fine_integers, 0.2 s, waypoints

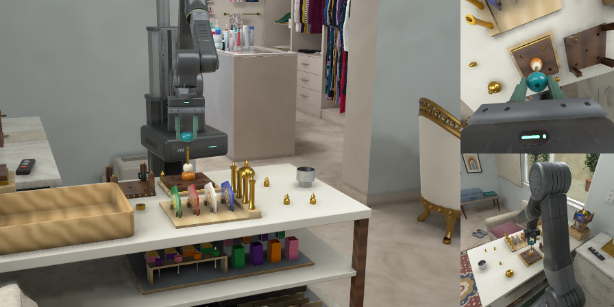R 469 -164 169, 0 0 -100, -35 -94 0, 41. Base. Camera 2105 -822 564, -87 43 -25, 44 90 0
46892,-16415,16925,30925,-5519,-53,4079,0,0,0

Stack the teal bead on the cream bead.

46979,-16217,16466,30953,-5549,-17,3081,-5,-1,2
